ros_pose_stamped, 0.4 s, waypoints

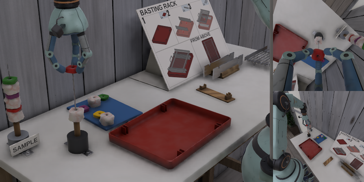R 420 320 240, -1 0 -100, 100 9 -1, 33, tips 0 -24 146, 21 12 146, -21 13 145. Base. Camera -360 940 618, 61 -67 -41, -74 -67 -1
pose: {position: {x: 0.4204, y: 0.3201, z: 0.2398}, orientation: {x: -0.674, y: -0.739, z: 0.002, w: 0.002}}
gripper: {position: 0.0326}
thumb: {thumb_x: 0.0000, thumb_y: -0.0243, thumb_z: 0.1459}
index: {index_x: 0.0208, index_y: 0.0120, index_z: 0.1456}
middle: {middle_x: -0.0213, middle_y: 0.0125, middle_z: 0.1453}
base: {forward: 0.0000, left: 0.0000, turn_left: 0.000}

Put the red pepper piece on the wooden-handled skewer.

pose: {position: {x: 0.4208, y: 0.3209, z: 0.1791}, orientation: {x: -0.674, y: -0.739, z: 0.000, w: 0.002}}
gripper: {position: 0.0177}
thumb: {thumb_x: 0.0000, thumb_y: -0.0197, thumb_z: 0.1447}
index: {index_x: 0.0145, index_y: 0.0081, index_z: 0.1435}
middle: {middle_x: -0.0155, middle_y: 0.0093, middle_z: 0.1433}
base: {forward: -0.0001, left: 0.0000, turn_left: 0.000}
